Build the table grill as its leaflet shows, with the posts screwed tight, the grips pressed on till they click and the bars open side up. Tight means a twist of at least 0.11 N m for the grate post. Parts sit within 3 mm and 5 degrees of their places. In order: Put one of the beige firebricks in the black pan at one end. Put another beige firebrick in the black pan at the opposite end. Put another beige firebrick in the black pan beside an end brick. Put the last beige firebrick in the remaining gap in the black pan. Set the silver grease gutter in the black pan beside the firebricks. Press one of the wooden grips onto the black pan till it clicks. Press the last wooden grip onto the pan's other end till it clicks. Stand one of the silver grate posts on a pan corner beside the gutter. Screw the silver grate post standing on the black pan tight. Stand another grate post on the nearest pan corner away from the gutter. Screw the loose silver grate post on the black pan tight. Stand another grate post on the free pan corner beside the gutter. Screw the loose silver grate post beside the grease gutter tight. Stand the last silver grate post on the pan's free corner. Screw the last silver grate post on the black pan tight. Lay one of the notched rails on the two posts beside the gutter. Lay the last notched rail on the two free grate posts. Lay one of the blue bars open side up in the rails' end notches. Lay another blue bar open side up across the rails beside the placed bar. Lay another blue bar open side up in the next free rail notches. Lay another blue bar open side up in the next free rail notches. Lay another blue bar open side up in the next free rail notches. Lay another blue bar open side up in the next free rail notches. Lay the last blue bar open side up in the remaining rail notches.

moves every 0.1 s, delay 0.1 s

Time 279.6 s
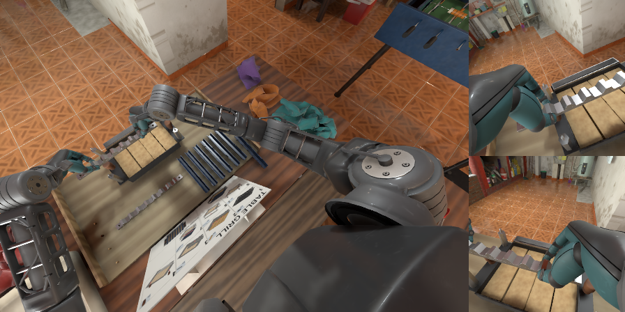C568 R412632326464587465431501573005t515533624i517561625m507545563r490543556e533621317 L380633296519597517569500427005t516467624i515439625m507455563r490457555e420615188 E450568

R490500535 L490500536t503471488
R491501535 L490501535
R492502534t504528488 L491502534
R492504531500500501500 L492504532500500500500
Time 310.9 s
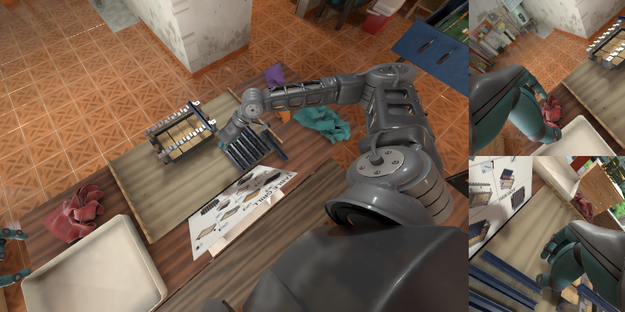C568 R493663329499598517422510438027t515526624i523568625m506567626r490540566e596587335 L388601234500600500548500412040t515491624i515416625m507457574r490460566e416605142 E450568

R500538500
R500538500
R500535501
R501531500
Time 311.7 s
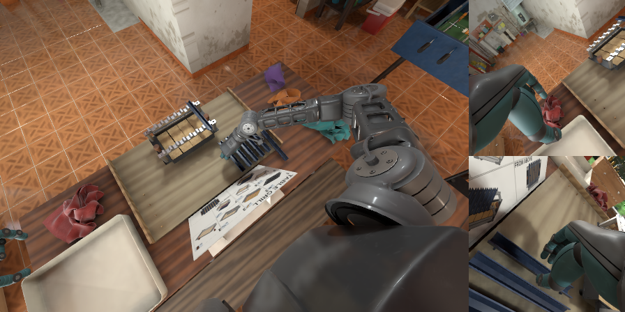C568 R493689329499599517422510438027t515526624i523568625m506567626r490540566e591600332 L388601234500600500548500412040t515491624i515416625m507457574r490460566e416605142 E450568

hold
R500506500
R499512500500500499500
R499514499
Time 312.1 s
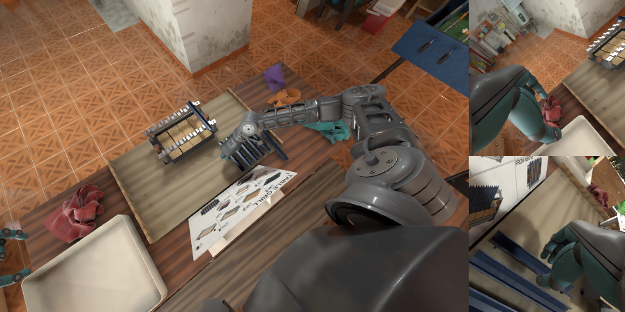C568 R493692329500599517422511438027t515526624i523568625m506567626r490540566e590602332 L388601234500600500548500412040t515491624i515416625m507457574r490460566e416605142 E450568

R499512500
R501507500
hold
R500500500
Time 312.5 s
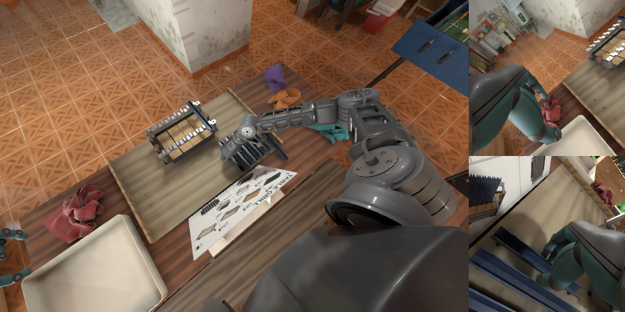C568 R493695329500599517422511438027t515526624i523568625m506567626r490540566e589603331 L388601234500600500548500412040t515491624i515416625m507457574r490460566e416605142 E450568

Rt500504500i500495500m500494500
hold
Rt500504500i500495500m500494500
Rt500501500i500499500m500498499
Rt501508498i500496499m500495498r500500499
Rt502517495i499492497m499492496r500500497
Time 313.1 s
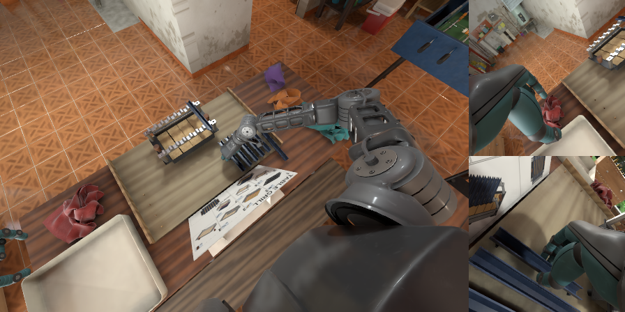C568 R493695328500598517422511438021t515528625i524564626m506563626r490540566e589603331 L388601234500600500548500412040t515491624i515416625m507457574r490460566e416605142 E450568

R500498500t502522493i499490496m499489495
R500486500t502520493r500500497
R499471501t502521493i498490497m500489495r500500497
R500461501
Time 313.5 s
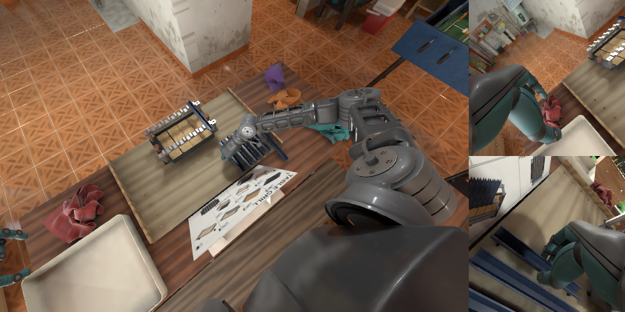C568 R493693328500599517422511438018t515530624i524563625m506563625r490540563e590602331 L388601234500600500548500412040t515491624i515416625m507457574r490460566e416605142 E450568

R500458500r500500497
R500457500
R499456500i499489497r500501497
R498456501
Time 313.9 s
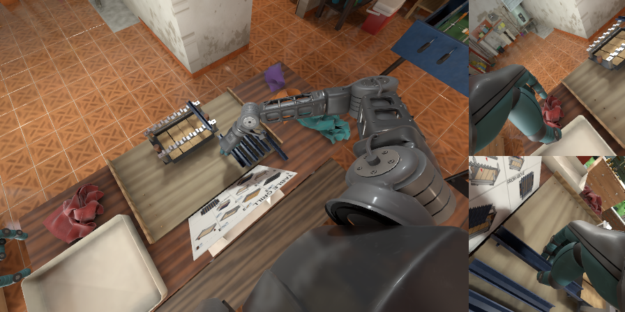C568 R493673329500598518422511438018t515530624i523563625m507563625r490540559e595591334 L388601234500600500548500412040t515491624i515416625m507457574r490460566e416605142 E450568

R496458503
R492459506t501520493r500501499
R487460510
R481464515
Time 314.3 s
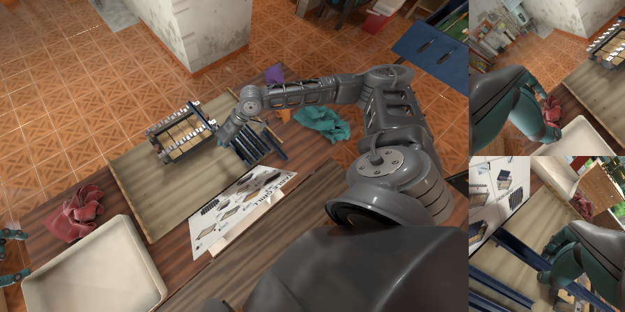C568 R491654330500598517423511438018t515530624i524563626m507563625r490542557e595587336 L388601234500600500548500412040t515491624i515416625m507457574r490460566e416605142 E450568

R475468520r500501499e478506508
R468475524
R463482528
R460491530
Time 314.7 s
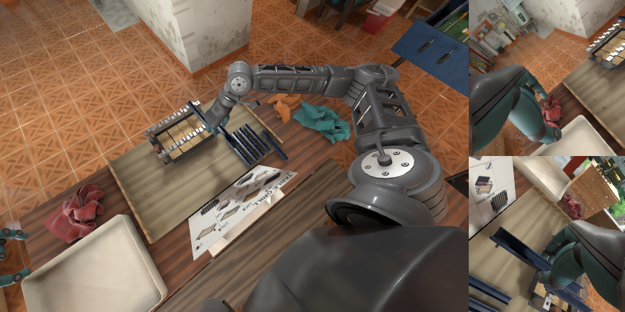C568 R481643338500598517423511438018t515530624i524563626m507563625r490543556e586590338 L388601234500600500548500412040t515491624i515416625m507457574r490460566e416605142 E450568

R460497531
R460503531
R461508531
R465514528
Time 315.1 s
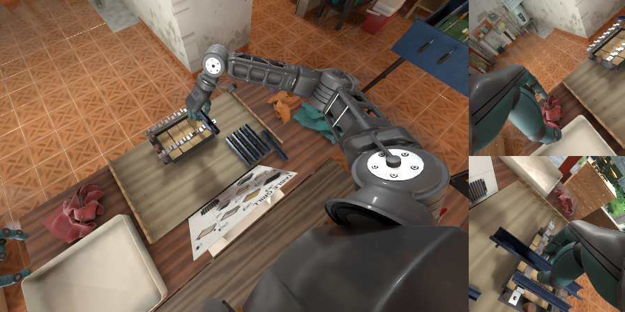C568 R461642353500599517423511438018t515530624i524563626m507563625r490543556e560597340 L388601234500600500548500412040t515491624i515416625m507457574r490460566e416605142 E450568

R470520524500500501500
R477527518
R484531513
R492531508e486505495
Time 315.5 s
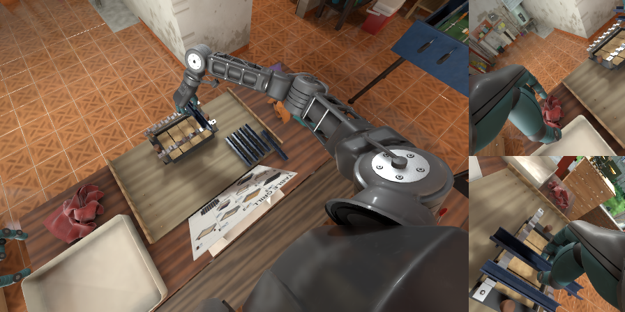C568 R448651362500599516423510437018t515530624i524563626m507563625r490543556e546601337 L388601234500600500548500412040t515491624i515416625m507457574r490460566e416605142 E450568

R497527504
R499515502
R500505500501500500500
hold
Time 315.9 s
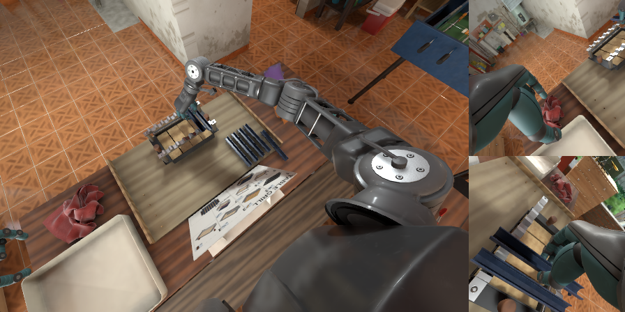C568 R447661364499599517423510437018t515530624i524563626m507563625r490543556e543602336 L388601234500600500548500412040t515491624i515416625m507457574r490460566e416605142 E450568

hold
R500501500498501501500
R500503500497501502500
R500506500498500501500
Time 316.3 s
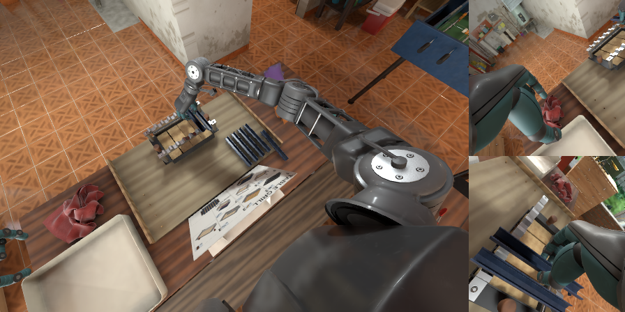C568 R447661364499599516422509438018t515530624i524563626m507563625r490543556e544602335 L388601234500600500548500412040t515491624i515416625m507457574r490460566e416605141 E450568

R500509500
R499509500
R500509500t501515495i499492497m499492497
R499506500t500505499i500497499m500497499
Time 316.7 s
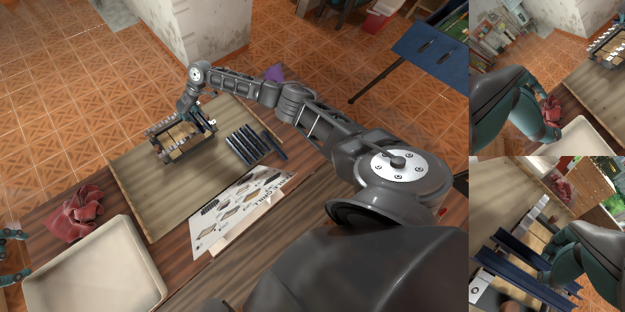C568 R447664364498599514422508438017t515530624i524563626m507563625r490543556e543604335 L388601234500600500548500412040t515491624i515416625m507457574r490460566e416605141 E450568

R499502499t500499500i500501500m500501500
Rt500497500i500503500m500503500
R500500500
Rt500498500i500502500
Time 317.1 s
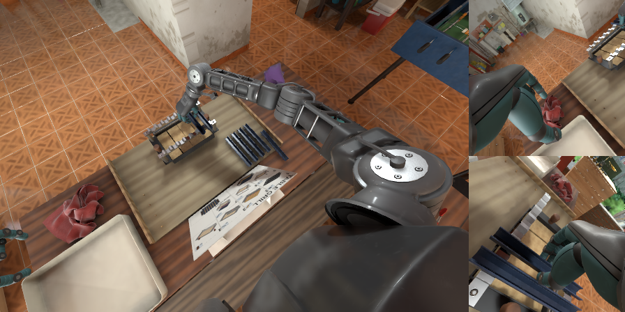C568 R446666364498599515422508438021t515528624i524565626m507565626r490543556e542604334 L388601234500600500548500412040t515491624i515416625m507457574r490460566e416605141 E450568

hold
R500498500t500498500
R502486499
R506474498t500497500i500501500m500501500
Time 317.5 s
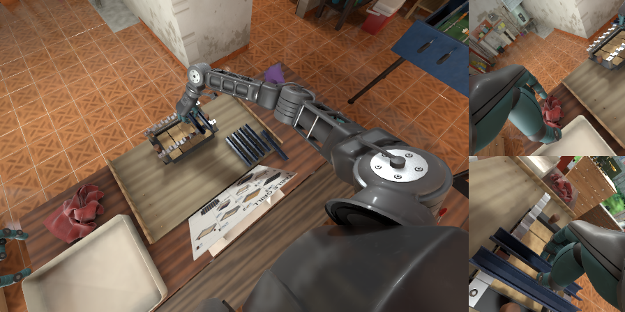C568 R446665363498599514422508438024t515527624i524566625m506566626r490543556e543603335 L388601234500600500548500412040t515491624i515416625m507457574r490460566e416605141 E450568

R516470492t500499500i500502500m500502500r500499502
R527473486r500499505
R537484480r500497506
R542493477500500499500r500498506e552492504
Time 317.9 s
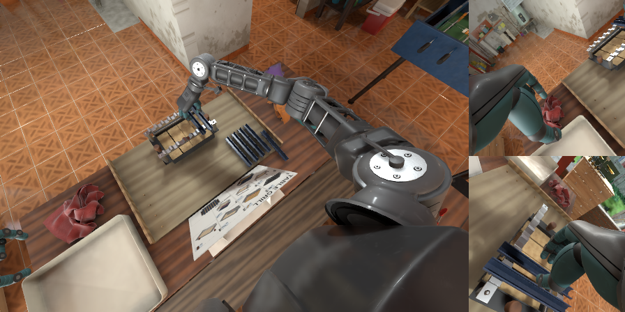C568 R453654360498599515422508438027t515525624i524568625m506568626r490542558e553602337 L388601234500600500548500412040t515491624i515416625m507457574r490460566e416605141 E450568

R544498476t500500501r500499505
R545499477500500500500
R545500476501500500500i500499500r500500502
R545501476
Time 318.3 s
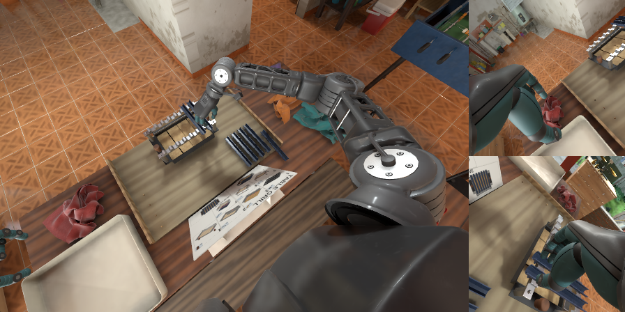C568 R472652350499599516422509438028t515525624i524568625m506568626r490540565e576597338 L388601234500600500548500412040t515491624i515416625m507457574r490460566e416605141 E450568

R544502477
R543505477500499499500
R537514480
R529524485
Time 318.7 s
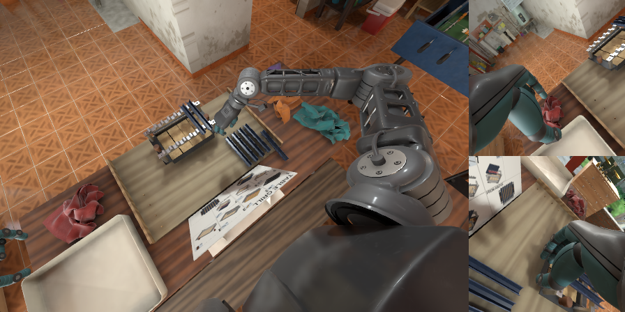C568 R492653340499598517422510438027t515525625i524567625m506568626r490540566e596585336 L388601234500600500548500412040t515491624i515416625m507457574r490460566e416605141 E450568

R518532490500500500500
R510536495
R504537498
R501538500
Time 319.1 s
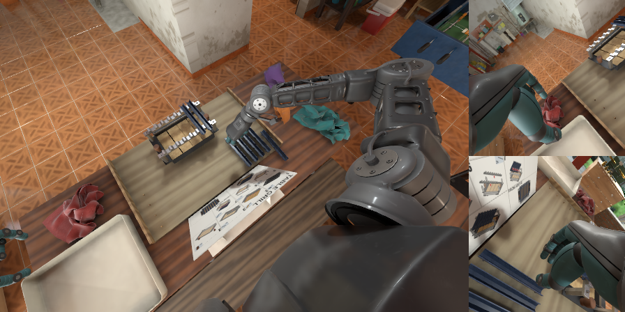C568 R501665335499598517422510438027t515525625i524567625m506568626r490540566e601583334 L388601234500600500548500412040t515491624i515416625m507457574r490460566e416605142 E450568

R500538500
R500537500
R500533500e491516499
R500526500
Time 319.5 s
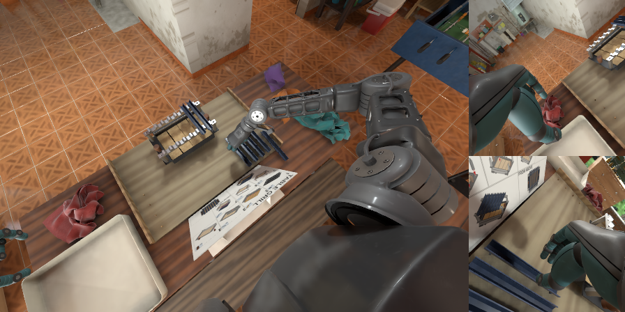C568 R502684335499599517422510438027t515525625i524567625m506568626r490540566e597594332 L388601234500600500548500412040t515491624i515416625m507457574r490460566e416605142 E450568

R500514500
R500505500
hold
hold
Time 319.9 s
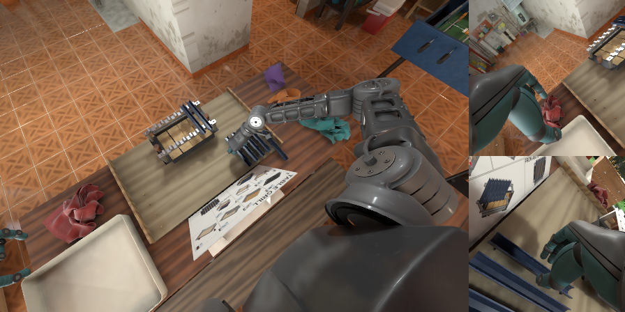C568 R501689335499598517422510438027t515525625i524567625m506568626r490540566e596595332 L388601234500600500548500412040t515491624i515416625m507457574r490460566e416605142 E450568

hold
hold
R500506500
R500512500
R500514499
